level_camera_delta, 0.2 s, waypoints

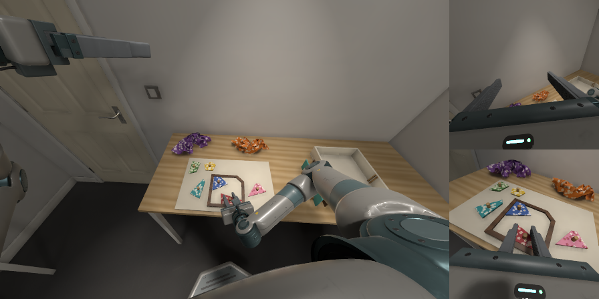R 22 707 343, -22 59 78, 96 0 27, 34. L -217 80 372, 48 24 84, 87 -2 -49, 128. Camera 1638, 0 73 69, 100 0 0

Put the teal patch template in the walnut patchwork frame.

R448487521500487500500 L500500500
